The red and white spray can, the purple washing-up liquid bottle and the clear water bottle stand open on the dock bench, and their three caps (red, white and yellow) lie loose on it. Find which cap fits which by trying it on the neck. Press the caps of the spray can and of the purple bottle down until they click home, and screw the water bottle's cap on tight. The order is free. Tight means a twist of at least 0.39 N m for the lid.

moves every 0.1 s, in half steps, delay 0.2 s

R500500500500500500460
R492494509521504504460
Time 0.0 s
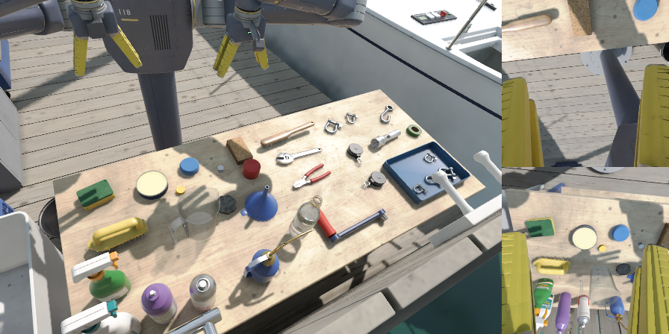C554 R422621414500600500590500543110e347585377 L508624432500600500410500456110e582588470

R479486521552508508460
R483488523571514514500
R500494520577518514500
R524504515577522514460
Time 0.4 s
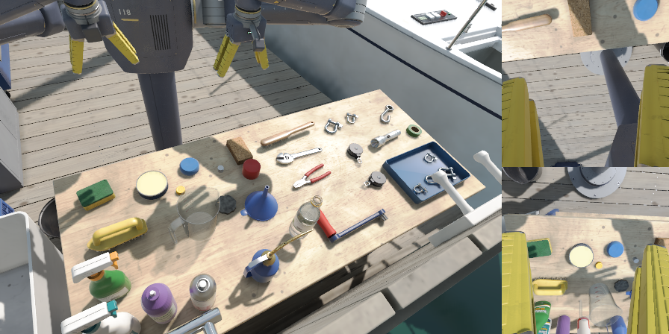C554 R419619417497597525592493538107e346590376 L508624432500600500410500456110e582588470

R540516510575526515460
R558528506571532514464
R575538503566540510500
R586544497556546507500
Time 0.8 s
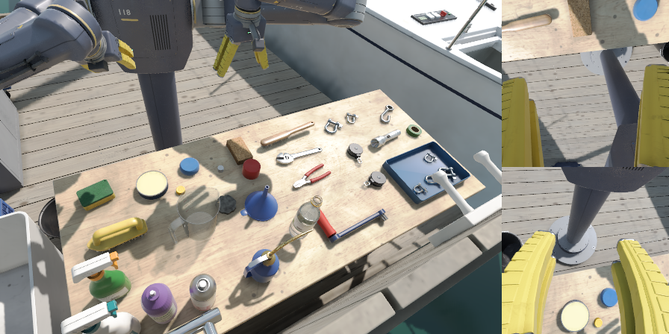C554 R425620420496568573598489516058e349614372 L508624432500600500410500456110e582588470

R592552492543550507500
R597560486526554510500
R600570479514556515500
R600578473505556519500
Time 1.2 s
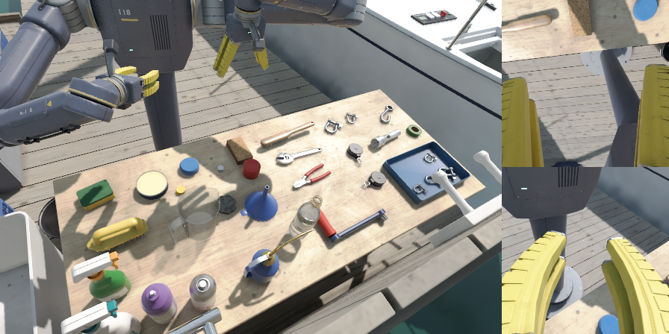C554 R444631419522537590598496478043e353643373 L508624432500600500410500457110e582588470

R599588472497554522500
R596594471490550523500
R591598470485548524500
R586598471481546525500
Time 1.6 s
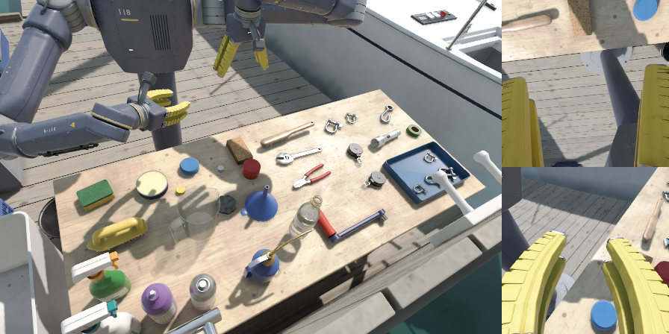C554 R468651413551543575578512439043e357655376 L508624432500600500410500456110e582588470

R585600473477542523500
R580600473475540520500
R576598474473538518500e553506500
R571590478473534514500
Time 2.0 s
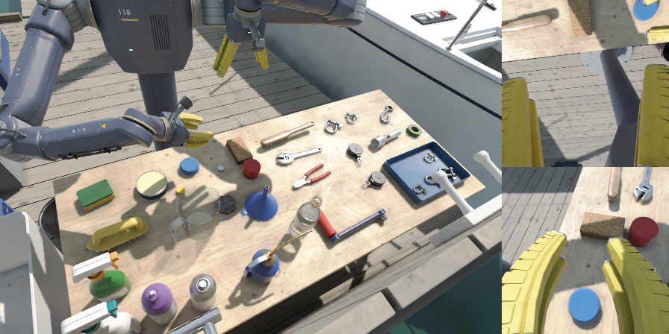C554 R486673407562561550554514417043e366656376 L508624432500600500410500456110e582588470

R567584482470530510500
R546558487476520505500
R521524494
hold
